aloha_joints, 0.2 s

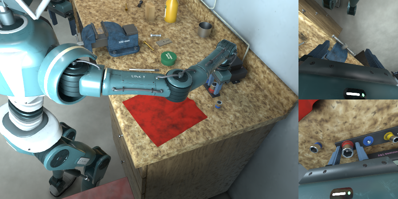R joints 79 54 -80 52 84 -87 32, 543 -507 395, 1 0 -100, 57 82 0, 45. L joints 89 40 -64 132 106 -109 94, 298 132 552, 0 0 -100, 0 100 0, 110. Torso joints 419. Base. Camera -266 -705 1180, 55 36 -75, 59 -80 5
[1.549, 0.700, -1.122, 2.300, 1.856, -1.901, 1.643, 1.00, 1.382, 0.948, -1.395, 0.899, 1.468, -1.514, 0.555, 0.40, 0.419, 0.000, 0.000, 0.000]

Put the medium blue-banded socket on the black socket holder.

[1.549, 0.700, -1.122, 2.300, 1.856, -1.901, 1.643, 1.00, 1.384, 0.948, -1.394, 0.899, 1.467, -1.517, 0.555, 0.40, 0.419, 0.000, 0.000, 0.000]
